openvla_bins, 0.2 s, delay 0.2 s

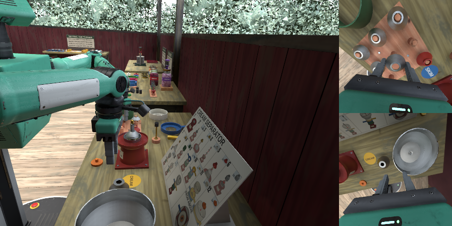R -162 118 566, -5 93 36, 7 36 -93, 41. L -276 24 1172, -6 93 36, 75 28 -60, 55. Base. Camera 537, 6 -93 -37

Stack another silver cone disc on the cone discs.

128 128 128 128 128 128 95 142 117 96 128 128 128 120 128 128 128
